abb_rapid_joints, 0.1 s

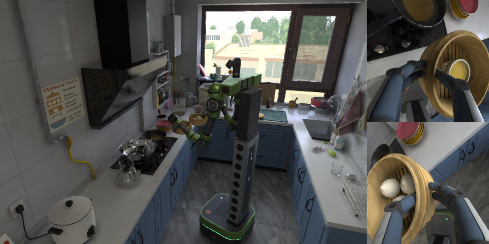R joints 32 5 117 72 -102 88, 533 -297 464, 55 27 -79, -9 -92 -37, 6, tips 0 -12 144, 12 8 146, -12 14 145. L joints 13 8 119 65 -100 101, 547 169 475, 39 -32 -86, -1 -94 34, 6, tips 0 10 144, 12 -11 146, -12 -15 146. Torso joints 716. Base. Camera -868 1829 1437, 58 -72 -38, -78 -62 0
T_ROB_R: MoveAbsJ [32.3,4.8,117.1,72.2,-102.3,88.5], vmax, fine, tool0;
T_ROB_R: g_MoveTo 5.7;
T_ROB_R: Set_thumb [0.0,-11.8,144.3];
T_ROB_R: Set_index [11.5,8.0,145.6];
T_ROB_R: Set_middle [-11.5,14.1,145.2];
T_ROB_L: MoveAbsJ [12.7,7.8,119.0,65.0,-100.3,101.4], vmax, fine, tool0;
T_ROB_L: g_MoveTo 6.2;
T_ROB_L: Set_thumb [0.0,10.3,144.5];
T_ROB_L: Set_index [11.5,-11.2,146.0];
T_ROB_L: Set_middle [-11.5,-15.0,145.6];
Set_torso [715.7];
Set_base [0.0,0.0,0.0];

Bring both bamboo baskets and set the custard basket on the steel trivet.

T_ROB_R: MoveAbsJ [32.7,4.7,117.0,72.8,-102.3,88.5], vmax, fine, tool0;
T_ROB_R: g_MoveTo 0.0;
T_ROB_R: Set_thumb [0.0,16.0,127.4];
T_ROB_R: Set_index [11.5,-13.0,134.6];
T_ROB_R: Set_middle [-11.5,-7.7,134.4];
T_ROB_L: MoveAbsJ [12.8,7.6,119.2,65.5,-100.3,101.6], vmax, fine, tool0;
T_ROB_L: g_MoveTo 0.0;
T_ROB_L: Set_thumb [0.0,-17.4,126.8];
T_ROB_L: Set_index [11.5,14.7,132.0];
T_ROB_L: Set_middle [-11.5,7.3,135.4];
Set_base [2.6,43.1,3.1];
